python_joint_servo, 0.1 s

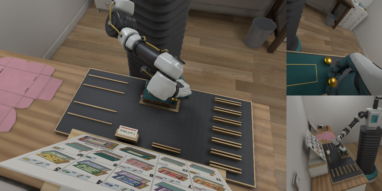R joints 21 42 76 77 -98 -84, 423 -416 77, 0 0 -100, 16 99 0, 19, tips 15 26 125, 24 58 126, 6 63 125, -10 40 66, -22 39 60. Torso joints 428. Base. Camera 600 -789 725, -37 38 -85, 75 66 -3
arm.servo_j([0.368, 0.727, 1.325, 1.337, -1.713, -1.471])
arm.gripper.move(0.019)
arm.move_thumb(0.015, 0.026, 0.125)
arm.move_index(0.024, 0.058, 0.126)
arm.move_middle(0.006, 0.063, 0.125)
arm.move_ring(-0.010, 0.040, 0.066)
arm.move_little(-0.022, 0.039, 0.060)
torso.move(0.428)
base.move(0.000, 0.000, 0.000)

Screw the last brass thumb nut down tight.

arm.gripper.move(0.002)
arm.move_thumb(0.016, 0.042, 0.120)
arm.move_index(0.022, 0.053, 0.123)
arm.move_middle(0.006, 0.057, 0.123)
arm.move_ring(-0.010, 0.040, 0.063)
arm.move_little(-0.021, 0.039, 0.057)
base.move(0.000, 0.000, -0.001)
